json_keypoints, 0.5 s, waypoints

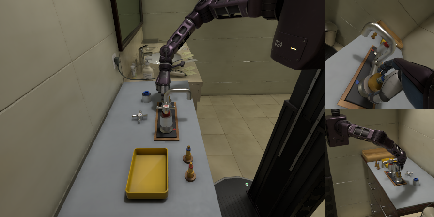R 438 -273 911, 0 0 -100, 29 96 0, 57, tips 12 5 104, 20 74 105, 5 74 105, -8 33 55, -18 33 50. Base. Camera 504 477 1321, -5 -84 -54, -100 8 -3
{"arm": {"points": [438.6, -273.6, 1031.4, 427.0, -310.1, 911.4, 449.6, -236.8, 911.5], "thumb": [12.5, 4.7, 104.3], "index": [20.1, 74.0, 105.3], "middle": [5.1, 73.9, 105.4], "ring": [-7.9, 33.4, 55.4], "little": [-18.2, 32.5, 49.5]}, "base": [0.0, 0.0, 0.000]}

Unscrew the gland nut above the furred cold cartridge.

{"arm": {"points": [438.4, -273.1, 1030.5, 426.0, -308.3, 910.4, 450.8, -237.9, 910.5], "thumb": [12.5, 7.7, 104.3], "index": [20.1, 71.6, 105.3], "middle": [5.1, 71.5, 105.4], "ring": [-7.9, 33.4, 55.5], "little": [-18.1, 32.5, 49.6]}}
